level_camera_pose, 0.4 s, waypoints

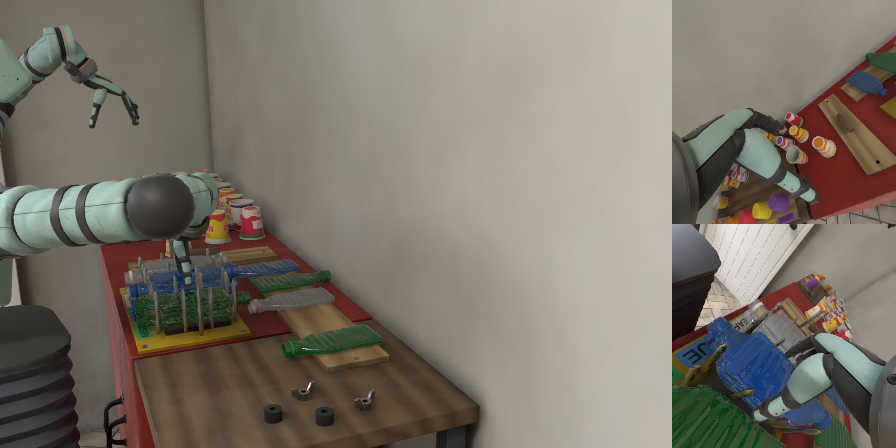R -304 430 1305, 0 100 0, -37 0 93, 54, tips 13 -6 104, 13 85 105, 6 36 62. L -515 165 1628, 0 100 0, -84 0 -54, 81, tips 13 10 103, 18 -89 104, 3 -90 105. Base. Camera 506, 0 25 97, 100 2 0
R424608576500600500463500593054t500500500i500500500m500500500 L371541657500600500416500446081t500500500i500500500m500500500 B500500500

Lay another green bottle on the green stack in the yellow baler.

R425597577500600500463500593055
